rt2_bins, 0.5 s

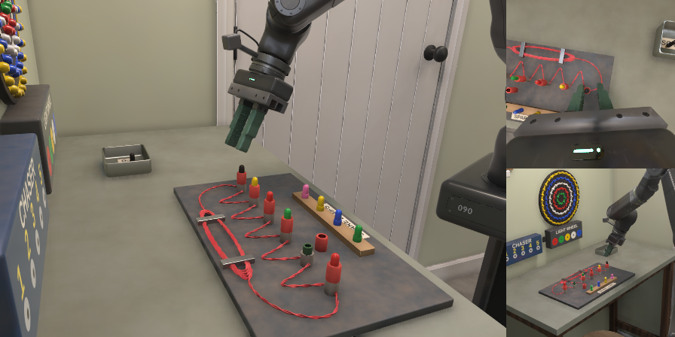R 512 -358 104, 45 -7 -89, -14 -99 0, 24. Base. Camera 983 146 318, -66 -66 -36, -71 70 3

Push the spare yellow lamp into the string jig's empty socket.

0 99 220 127 129 132 165 200 128 128 128
